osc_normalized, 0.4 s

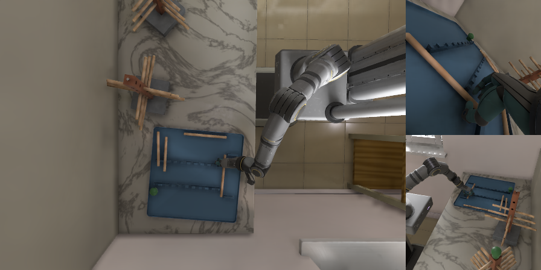R 390 386 7, 11 -1 -99, 99 -8 11, 10, tips 15 23 90, 14 55 91, 6 37 62. Base. Camera 516 226 1106, -3 3 -100, -100 -1 3

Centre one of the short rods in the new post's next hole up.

[0.001, 0.000, -0.007, 0.000, 0.000, 0.000, 0.85, 0.000, 0.026, -0.001, 0.007, -0.031, 0.005, 0.000, 0.000, 0.000, 0.000, 0.000, 0.000]
